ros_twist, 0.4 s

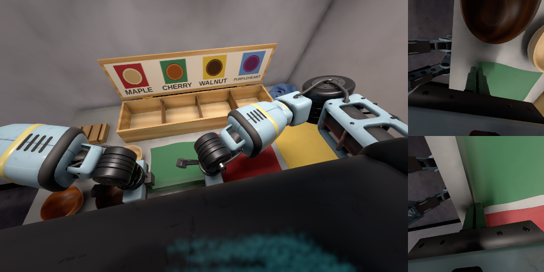R 293 -65 55, 0 0 -100, 100 0 0, 3. L 297 153 55, -1 0 -100, 100 -1 -1, 3. Base. Head -12 55. Camera 146 -14 551, 56 -11 -82, -20 -98 0

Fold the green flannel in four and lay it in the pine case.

right_twist: {linear: {x: 0.077, y: -0.002, z: 0.089}, angular: {x: 0.00, y: 0.03, z: 0.00}}
right_gripper: {position: 0.005}
left_twist: {linear: {x: 0.076, y: -0.003, z: 0.087}, angular: {x: 0.00, y: 0.03, z: 0.00}}
left_gripper: {position: 0.004}
cmd_vel: {linear: {x: 0.000, y: 0.000}, angular: {z: 0.000}}
head: {pan: 0.00, tilt: 0.00}
